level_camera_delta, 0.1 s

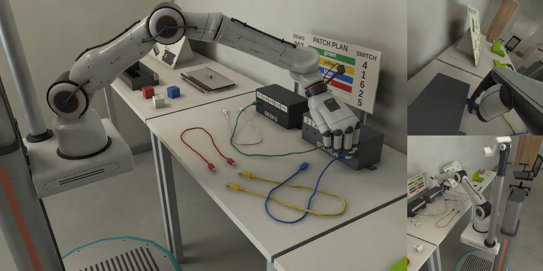R 379 599 971, 18 98 4, 32 -2 -95, 2, tips 21 48 176, 23 78 178, 9 64 89, -15 61 79, -31 60 72. Base. Camera 663, -3 47 88, 100 7 0

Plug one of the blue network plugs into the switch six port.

R502500501500500500498t505521493i504478491m500500499r500500500l501500500 B500500500
